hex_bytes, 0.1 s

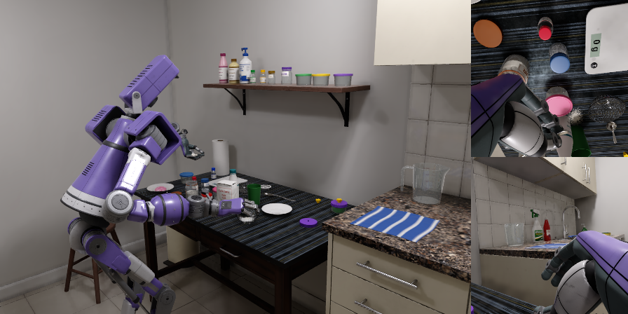R 48 559 1397, 70 58 41, 71 -52 -47, 35, tips 15 22 124, 24 72 125, 6 72 125, -10 40 66. L -205 477 2099, 92 15 -37, 22 -97 15, 0, tips 17 -40 124, 25 -51 126, 8 -52 125, -10 -43 56. Base. Camera 710, -1 23 97, 100 2 0

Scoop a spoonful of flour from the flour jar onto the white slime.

800800800800800800A19800800800800800800800800800800800800800800800800800800FFF80080080080080080080080080080080080080177B7AE
